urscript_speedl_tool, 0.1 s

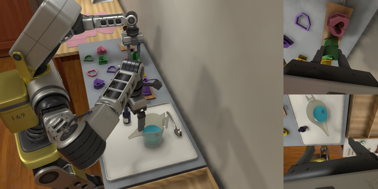R -26 684 594, 0 100 0, 46 0 -89, 110. L -38 836 1177, 5 98 -17, 96 0 28, 41. Base. Camera 1806, 0 70 72, 100 -1 0

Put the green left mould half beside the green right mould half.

speedl(in_tool([0.000, 0.000, 0.000, 0.00, 0.00, 0.00]), a=5) # right
rq_move(0) # right
speedl(in_tool([0.007, -0.001, 0.002, 0.00, 0.00, 0.00]), a=5) # left
rq_move(182) # left
set_base([0.000, 0.000, 0.00])
